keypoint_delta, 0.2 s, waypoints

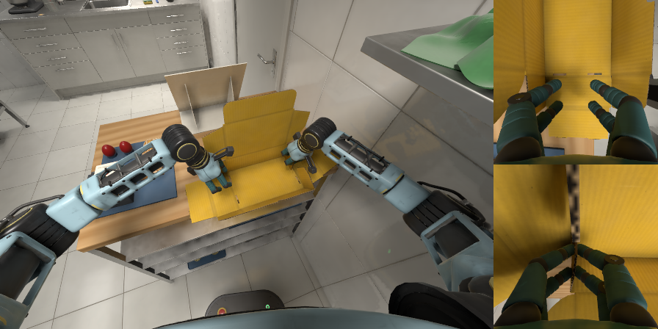R 168 557 467, -13 92 37, -93 1 -36, 0, tips 18 -6 131, 19 6 131, -19 2 129, -19 -11 125. L -82 516 344, 31 93 18, 31 8 -95, 40, tips 18 28 131, 19 -28 131, -19 -28 131, -19 28 131. Base. Head -6 52. Camera 1511, 0 79 62, 100 0 0

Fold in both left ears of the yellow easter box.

R502507496501497507493497504t500521488i501464472m501481489r500519489 L454500501511496511507489519t500500500i500499500m500499500r500501500 B500500500
